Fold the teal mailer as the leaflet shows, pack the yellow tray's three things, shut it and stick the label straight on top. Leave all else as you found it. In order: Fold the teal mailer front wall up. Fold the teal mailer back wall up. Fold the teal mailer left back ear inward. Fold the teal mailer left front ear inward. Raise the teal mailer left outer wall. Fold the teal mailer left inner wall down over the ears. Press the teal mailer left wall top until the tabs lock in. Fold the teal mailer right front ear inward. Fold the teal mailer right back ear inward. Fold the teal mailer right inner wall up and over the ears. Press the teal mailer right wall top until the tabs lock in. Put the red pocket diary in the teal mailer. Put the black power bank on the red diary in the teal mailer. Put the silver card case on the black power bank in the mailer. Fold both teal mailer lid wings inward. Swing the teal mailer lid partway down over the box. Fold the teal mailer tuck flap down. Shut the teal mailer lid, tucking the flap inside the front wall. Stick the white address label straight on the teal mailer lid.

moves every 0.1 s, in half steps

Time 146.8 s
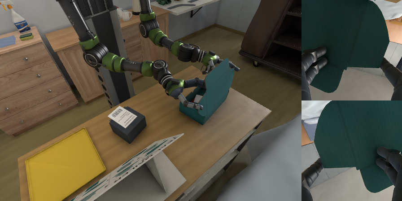C547 R544613356587502451549484586093t500444646i512554647m488554647e422600427 L580613392550503413585515550093t500556645i512446646m488446647e490600504

R494488528529524482500 L472488504482476531500
R492484527542516475500 L469484508475484542500
R490480529550508472500t500507501i500496500m500497500 L471480510470492548500t500496501
R486480527555496468500t500513501i500492500m500493500 L473480514468504554500
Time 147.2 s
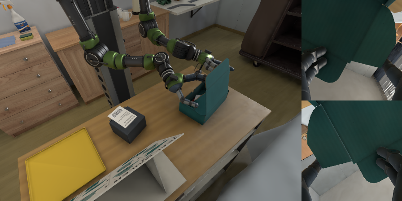C547 R542610359582503443553459574094t500441645i512552647m488553647e423600428 L576611393557503418574541554096t500560645i512446646m488446647e488601505

R484480525557486466500t500519501i500488501m500488501 L475480516466512555500t500493501
R482480521557480464500t500502500i500503500m500503500 L479480516463520557500t500493501
R483480517557478462500 L483482517463522557500t500494501
R483482511557478464500t500493499 L489482515463522557500
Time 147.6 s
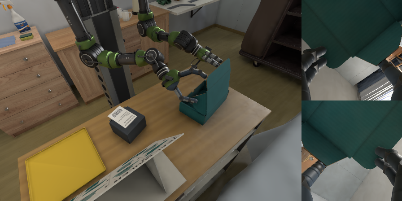C547 R539608363588503453535428560089t500446645i512552647m488552647e416600429 L573608396548504412560572536091t500555646i512446646m488446647e486601509

R486486505559480465500 L493484513463522557500t500496500
R486488501559480465500t500498500 L497486512463520557500
R486490499559478467500 L499488510465522557500t500497500
R488494497557474468500 L503492508467526558500
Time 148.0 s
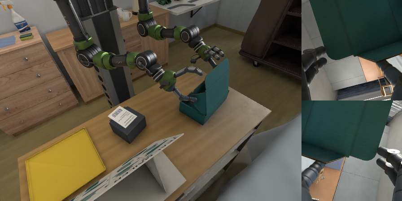C547 R537606363593500464513407535094t500443645i512554647m488554647e412601430 L572607398537500407535593514090t500554645i512446646m488446647e486601510

R492498495554468472500t500501500 L506496506472532556500t500498500
R495502492554462474500 L508498505474538554500t500499500
R497502490552458474500t500501500 L510502503474542550500
R499504488550456474500 L512502501474544550500
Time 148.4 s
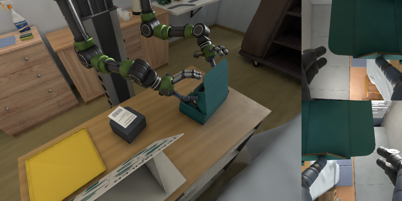C547 R537607362598494483495400506093t500444645i512554647m488554647e414601427 L573607399518494402506600495090t500553645i512446646m488446647e492600506

R499502488548456476500 L512502501474544546500
R499498492534468481500t500501501 L508500501481532535500t500501501
hold
L498496502
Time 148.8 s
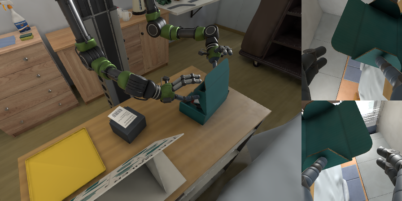C547 R537607360599486498486402487092t500444646i512554647m488554647e418600421 L575607398503487401486598486090t500553646i512446646m488446647e501599501

R498496504502498498500t500501500 Lt500502500
hold
hold
R500498500
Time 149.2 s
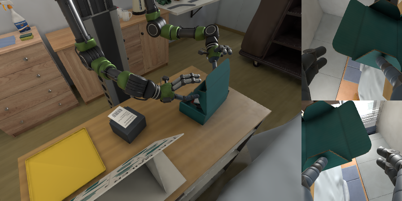C547 R537607361599486498486402486091t500445646i512554647m488554647e418599421 L574607399502486401486598486091t500555646i512446646m488446647e502599501

R498498500 L500500500t500501499
R494498494 L504498504
R493498489502496502500 L508498507502504502500
R497498484508482507500 L512498503508516507500
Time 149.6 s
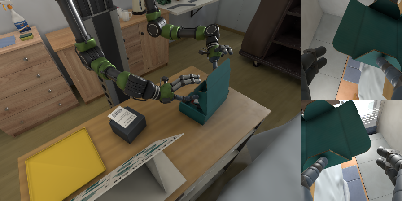C547 R536607360599487500487402485091t500445646i512554647m488554647e419599420 L575607399501487401485598487092t500555645i512446646m488446647e502599501

R503498482513466513500 L514500495513532513500t500501500
R512500481519454518500 L519500489519546518500t500501500
R516500481520446522500 L519500485520554522500
R516498481520444522500t500499499 L519498483522556522500
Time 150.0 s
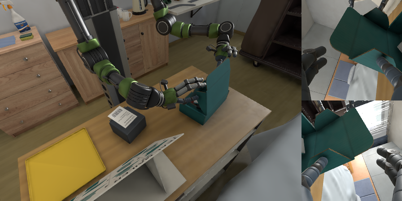C547 R538608357597496524502403474091t500446646i512554647m488554647e427595408 L578608397477496403474597502092t500555645i512446646m488446647e516593494

R515496483518442524500 L515498483525556520500
R515494491508448527500 L507494485527550508500
R516492501493456532500 L497492484531544494500
R517492513475464534500 L487492483534538477500
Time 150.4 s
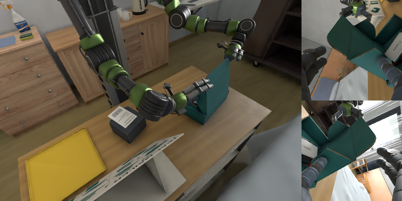C547 R540608356587506548522406473092t500445645i512554647m488554647e440584391 L579608395453507412472594522093t500556645i512446646m488446647e534581483

R517492519463470535500 L479492480537532463500
R518492524455472537500t500500501 L475492480538528455500
R518492524455474535500 L475492480536526455500
R515494517466482525500 L483494485525518468500
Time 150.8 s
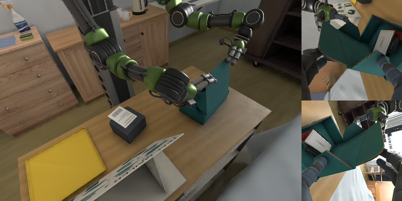C547 R543607360572538558545411503093t500444645i512554647m488554647e449579389 L575608392444539427502589546093t500556645i512446646m488446647e536576476

Lt500499501
L496498498505502492500
Lt500498501
Rt500502500
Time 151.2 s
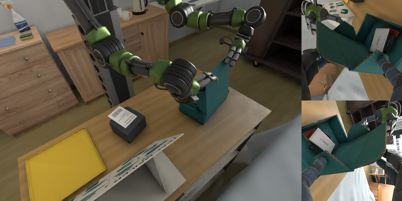C547 R544607360569544557549413509093t500444646i512554647m488554647e452577389 L575608391444545430508587549093t500556646i512446646m488446647e535576473

Lt500498500
Li500500501
R498500504498500498500t500502500 L494500502498500498500t500498500
R489508515485504489500 L483506511487498485500t500498500
R478516528470508476500 L470514520476494470500t500498500
R469520542457512466500t500502501 L460520529467490457500t500498500i500501500
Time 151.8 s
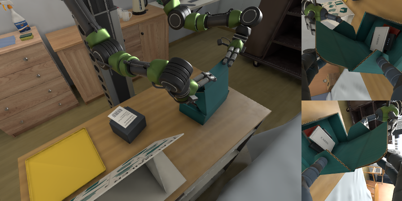C547 R543609361572545553545412514092t500445645i512554647m488554647e448582394 L573609392448545427513588545092t500555646i512445647m488446647e531580477

R466522545453512464500 L455522533464488451500
R466524545451512462500 L455524533464490451500i500502500
R469530542453510462500 L460530529464492453500
R471534536453506462500t500502500 L462534527464494453500
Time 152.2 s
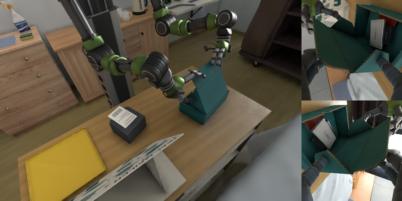C547 R538613368584541536528411536092t500445646i512554647m488554647e433594410 L567613397464541416536589528092t500555645i512446647m488446647e513594490

R471538534455504462500 L464540527464494453500
R471542532455504462500 L466542527463496455500i500501500
R473540532457504464500 L468540528465496457500
R480530523468504473500t500502500i500499500 L476530520474498468500
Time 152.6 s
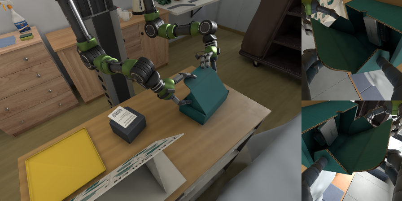C547 R534619373592530525511419557092t500445646i512554647m488554647e418600424 L562619401476531408557581512092t500555645i512446647m488446647e497600502

hold
hold
hold
hold
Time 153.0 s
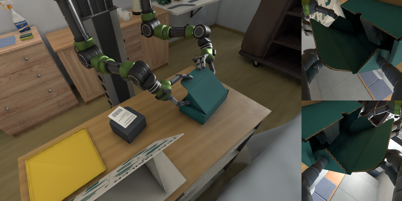C547 R533621374594526522507423563092t500445646i512554646m488554647e414601427 L561621403479527406563577508092t500555645i512446647m488446647e492600506

R498498502
hold
R496494504497500512500 L498494504510500497500
R492490501494500528500 L500492506527498494500t500498500
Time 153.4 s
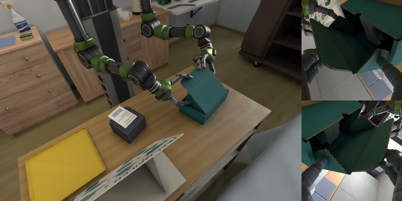C547 R532621374594527521508423563092t500445646i512554646m488554647e414601427 L561622403479528406563577509092t500555645i512446647m488446647e492600506

R494480506488500545500 L499488508535496491500
R495470512485502557500t500501500 L501490508533496491500
R500462524483502565500 L499492508523498494500i500500499
R503460536483504569500t500499500 L500496506t500501500
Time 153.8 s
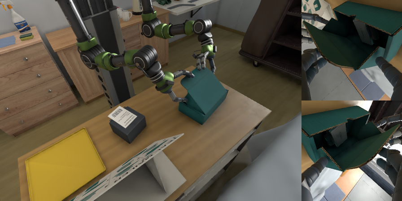C547 R531618376582554518529433569091t500446646i512554647m488554647e421599423 L561620404482545412567571523091t500554645i512446647m488446647e494600503

R504466548482504571500
R502474556482504571500 Li500501500
R498488554485502559500 Lt500501500
R497500542491502541500 Li500502501
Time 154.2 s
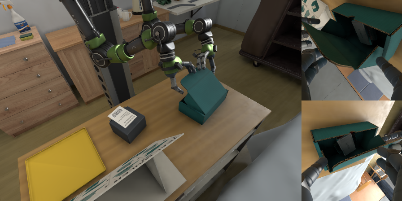C547 R531615384555583509552456573091t500445646i512554646m488554647e436595421 L561620404482547413567571524092t500555645i512445646m488446647e494600503

R494510528494500524500
R493518515497500512500 L498498500
R493518508 L504496498502502500500
R494514506 L512490495504506500500
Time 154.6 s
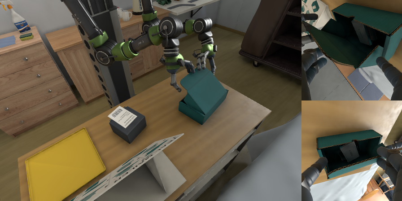C547 R531617387547588507557464574092t500445646i512554646m488555647e439595422 L561620404482547413567571524091t500555645i512447647m488446647e495600503

R496510504 L527486484510516501500i500499500
Rm500499500 L545488467514526503500i500499500
L558494446520534504500
L570502429524540504500
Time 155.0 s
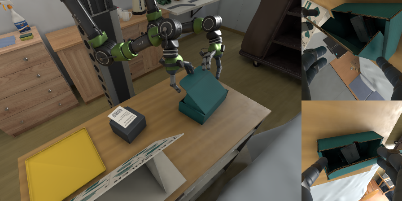C547 R530618387546588507557464574092t500445646i512554646m488555647e438595422 L566619401473551418568570522092t500555645i512446647m488446647e506597494

Rm500498500 L563508419526544504500
L549514414524544504500
L523522414524542504500
L499530414522538504500
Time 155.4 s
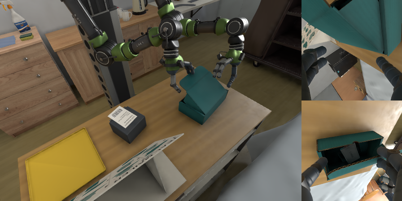C547 R530618387546588507557464574092t500445646i512554646m488555646e438595422 L576622386451561437571570513092t500555645i512446647m488446647e525583476

L478534420520534504500
L467536431516528501500
L462532451512520501500
Rm500497500 L460526469508512501500
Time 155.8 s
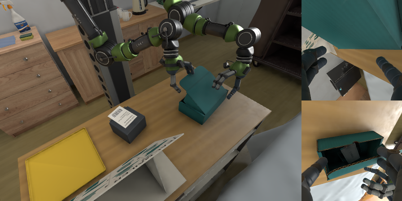C547 R530618387546588507557464574092t500445646i512554646m488555646e438595422 L572628374440565453571570507092t500555645i512446647m488446647e533570461

L459520481506506500500
L461518487504504500500
L467514491
Rm500498501 L478510496
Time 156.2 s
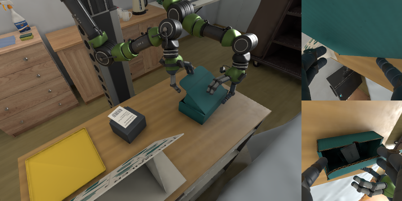C547 R530618387546588507557464574091t500445646i512554646m488554646e438595422 L566631371438566457571570506092t500555645i512446647m488446647e531569459

L490504499
hold
hold
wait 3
L496496502
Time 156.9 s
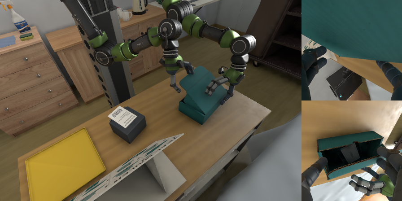C547 R530618387547588507557464574091t500445646i512554646m488554647e438595422 L565632371438566457571570506092t500555645i512446647m488446647e530569458

hold
hold
hold
L498498502
R498502502494502498500m500498500 L496498504
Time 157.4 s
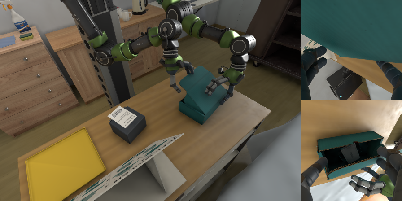C547 R530618387547588507557464574091t500445646i512554646m488554647e438595422 L565632371438566457571570506092t500555645i512446647m488446647e530569459

R496504504488504497500
R496506506482504495500 L494498506
R496506506479504492500
R496508506471506488500 L494498504500502500500
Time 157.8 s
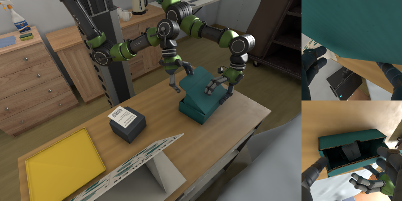C547 R530619388549587499557468576091t500445646i512554646m488554647e435596424 L564632372438566457571570506092t500555645i512446647m488446647e530570459

R496512504463508481500m500498500
R496516504456510476500
R498518502452512474500
R500520502450514474500
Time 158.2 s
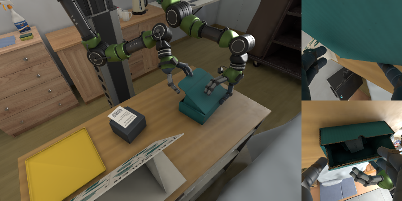C547 R529621388559576475558480579092t500445646i512554646m488554646e426599429 L564632372438566458571570505093t500556645i512446647m488446647e530570459

R502522500450516472500
R504524498450518472500
R506526496450518470500i500500501 Lt500498501
R508526495452520472500 Lt500497501
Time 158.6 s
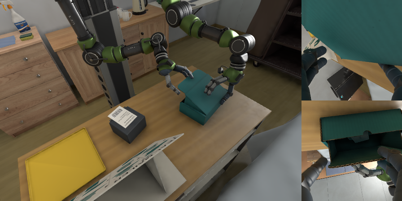C547 R530624387567555451563492577093t500445646i512555646m488555646e418600432 L564632371438566458571570505095t500558645i512446647m488446647e530570459

R510526495458520479500i500499501m500496501 Lt500496501
R513522493476522498500 Lt500495500
R515516491495524518500
R515508491511526533500i500498500 Lt500494500
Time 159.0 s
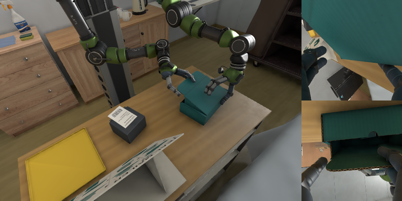C547 R532627386562548437571500570092t500445646i512555647m488554646e422600433 L564632371438566458572570505094t500557645i512446647m488446647e530570459

R515502491519524542500i500498500m500497501 Lt500494501
R510500495517518533500i500498500
R506498496 Lt500494501
hold
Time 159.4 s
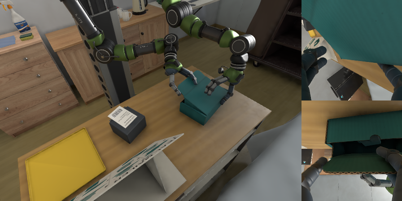C547 R533627386548561437576506565090t500445646i512553647m488552647e432597433 L564632371438566458572570505093t500556645i512446647m488446647e530570459

Rm500499501 Lt500494501
Rm500500501
Ri500501500
R498494496494504498500 L496500504504496502500t500493501
R496482498483502485500 L498500502506492504500
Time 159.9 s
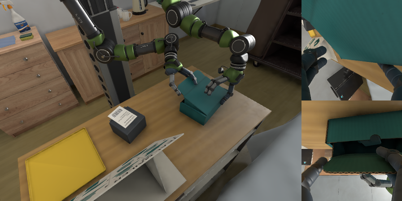C547 R533627385548561437576507565090t500445646i512553647m488553647e433597433 L564632371438566458572570505093t500556645i512446647m488446647e530570459

R496472498472502474500i500501499m500501500 L498498500508490505500
R496470500466500467500 L498498498508492505500
R498474500463500463500 L498496498506494504500t500495500
R500478498461500461500i500501500 Lt500497500
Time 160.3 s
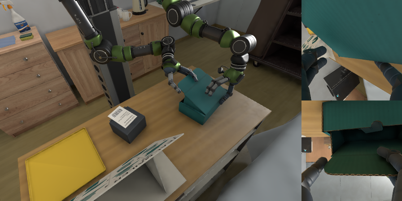C547 R533622385557541428577505563091t500445646i512554646m488553647e428599434 L565632371439567457570571511088t500551646i512446647m488446647e531568458

R502484498461500461500 Lt500499500
R502486498461500461500 Lt500501500
R502490496463500461500m500501499
R504490494465500461500 Lt500502500
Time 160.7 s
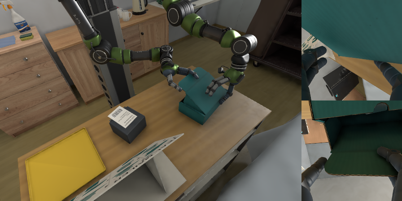C547 R534620384562511422578501563091t500445646i512554646m488553647e427599434 L565632371438566457569572512088t500551646i512446647m488446647e531568457

R504492494465500463500 Lt500503500
R507494492467500465500i500500501 Lt500503499
R507496492466500467500m500502500 Lt500503499
R507496492468500467500i500499501
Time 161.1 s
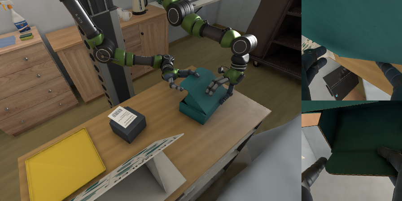C547 R535618383562484423578498563092t500445646i512555647m488553647e433597434 L565632371438566457569572512091t500554645i512446647m488446647e531568457

R504496494472500472500 Lt500501500
R502496498481500480500m500502499
R498496500496500496500
R496492504513500513500i500498500
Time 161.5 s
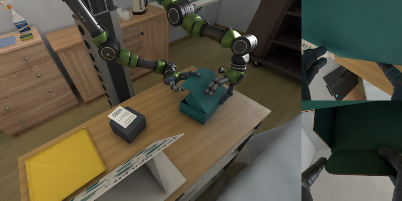C547 R536618382559469426577497563092t500445646i512555647m488554646e439595433 L565632371438566457569572512092t500555645i512446647m488446647e531568458

R492492505526500526500
R489490507534500533500
R489490507535500535500m500502500
R491490507537500537500i500497500
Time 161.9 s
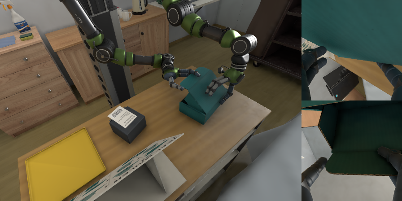C547 R535617383562492422578499562092t500445646i512555647m488554646e431598434 L565632371438566457569572512092t500555645i512446647m488446647e531568458

R491490507535498535500
R491490509532498533500
R487492513524498526500
R480492519517500517500i500501500m500499500
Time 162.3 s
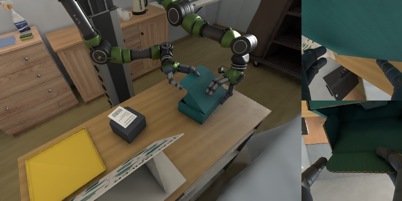C547 R534616384562516423578502563092t500445646i512553647m488555646e427599434 L565632371438566457569572512092t500555645i512446647m488446647e531568457

R476490520
R474490522
R478492520
hold
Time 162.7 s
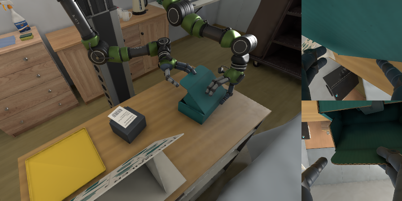C547 R530615387561524424578503563092t500445646i512553647m488555646e424599434 L565632371438566457569572512092t500555645i512446647m488446647e531568457

hold
R496498502
hold
hold
Rm500499500
hold
hold
R498498502
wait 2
R485494513t500504500i500495500m500494500 L496498504
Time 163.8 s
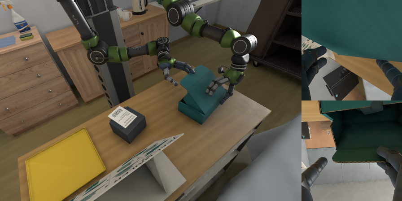C547 R529615388561524424578503563091t500445646i512553647m488554646e423600434 L565632371438566457569572512092t500555645i512446647m488446647e531568457

R474490522 L494498504
R463486531t500505500i500495500m500494500 L490498505498500498500
R463484533500502498500t500505500i500495500m500494500 L490498505498502498500
R470486530505502492500t500505500i500495500m500494500 L490498505
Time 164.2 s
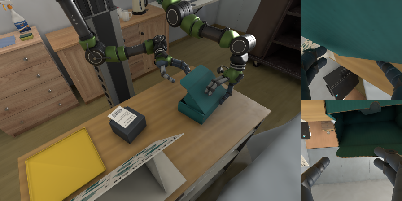C547 R525614392561524424578503563082t500450646i512549647m488548646e419600434 L564632371439566457569571512092t500555645i512446647m488446647e530570459

R478488526509504487500t500505500i500495500m500494500
R488492519518506479500t500505500i500495500m500494500
R499494516524508474500t500505500i500495500m500495500 L496498502
R503496512528508470500t500505500i500495500m500495500
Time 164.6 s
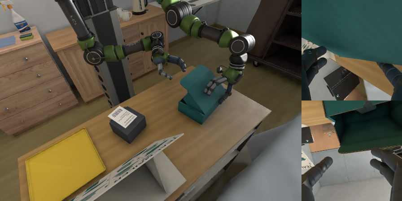C547 R522612396561524424579489560068t500456646i512542646m488541646e417600435 L563632372439566457570571511092t500555645i512446647m488446647e529570459

R507496513531508468500t500505500i500495500m500495500
R507496513533508466500t500505500i500495500m500495500
R507496513533510466500t500505500i500495500m500495500
R507496511533510466500t500505500i500495500m500495500
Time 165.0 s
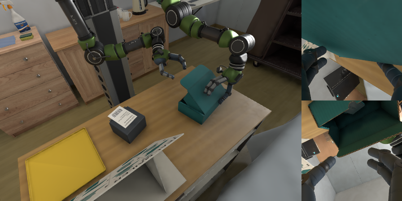C547 R524611398562526426578464552057t500462646i512537647m488536646e418600435 L563632372439566457570571511093t500556645i512446647m488446647e529570459

R507496511531510466500t500505500i500495500m500495500 Lt500499500
R507498511531508466500t500505500i500495500m500495500
R505498512531508466500t500505500i500495500m500495500
R505498510533508466500t500505500i500495500m500495500
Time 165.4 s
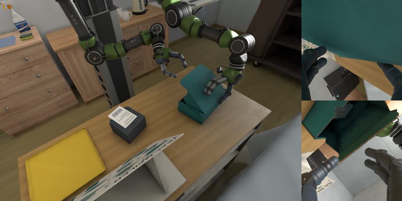C547 R525611400563527427571442540046t500468646i512531647m488530646e418600435 L563632372439566457570571511092t500556645i512446647m488446647e529570459

R507496511533510468500t500505500i500495500m500495500 Lt500498501
R507496509532510470500t500506500i500495500m500496500
R509496509532510474500t500506500i500495500m500496500
R510498505532510478500t500506500i500495500m500496500
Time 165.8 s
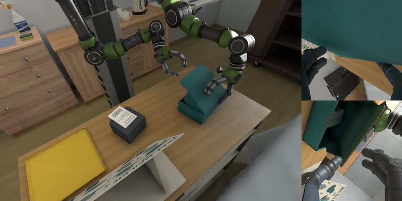C547 R527611401564530429561424523034t500474646i512526647m488525646e418600434 L563632372439566457570571511092t500555646i512446647m488446647e529570459

R512496505532510480500t500506500i500495500m500496500 Lt500499500
R512496501531510484500t500506500i500495500m500496500
R512496501531512486500t500506500i500495500m500496500
R512496499533512489500t500506500i500495500m500496500
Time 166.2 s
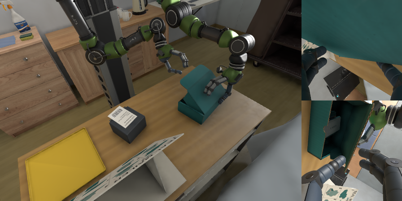C547 R529611402563536431554416505022t500481646i512520647m488520646e421600434 L563632372439566457570571511092t500555646i512446647m488446647e529570459

R514496499533512489500t500506500i500495500m500496500
R514498499533510489500t500506500i500495500m500496500
R514498501531510488500t500506500i500495500m500496500 Lt500499499
R512496499531510488500t500506500i500495500m500496500
